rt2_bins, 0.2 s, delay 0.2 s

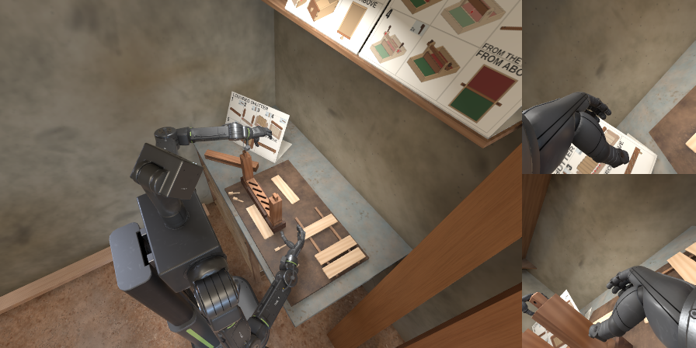R 432 -1 182, 13 99 1, 99 -13 2, 62, tips 12 2 104, 18 76 106, 3 76 105, -11 77 102, -23 75 92. L 541 437 291, 30 15 -94, -95 3 -30, 61, tips 12 -2 104, 17 -76 106, 4 -76 105, -11 -77 102, -23 -76 91. Base. Camera 113 -464 1278, 25 57 -78, 88 -46 -5

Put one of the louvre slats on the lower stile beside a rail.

0 128 132 128 128 128 128 60 128 128 128 128 128 128 128 128 128 128 128 128 128 128 128 128 132 127 128 127 128 60 128 128 128 128 128 128 128 128 128 128 128 128 128 128 128 128 127 128
